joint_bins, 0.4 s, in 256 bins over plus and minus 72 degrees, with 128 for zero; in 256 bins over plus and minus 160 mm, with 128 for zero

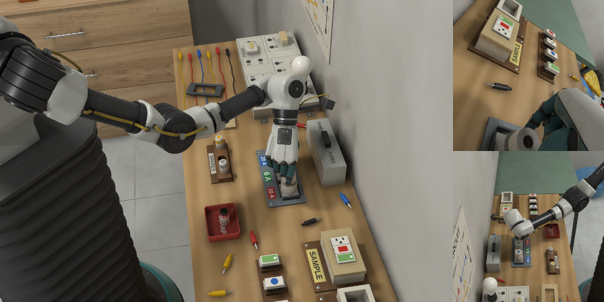R joints 38 15 48 -15 -114 133, 442 -448 67, 0 0 -100, -84 -54 0, 17, tips 15 25 124, 15 68 125, 7 45 63, -10 42 56, -22 42 51. Torso joints 423. Base. Camera -320 -1013 1093, 50 51 -70, 66 -74 -7

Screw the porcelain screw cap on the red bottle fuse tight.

122 127 137 123 131 116 7 127 116 131 127 140 131 128 128 128 128 128 128 128 128 128 128 128 128 128
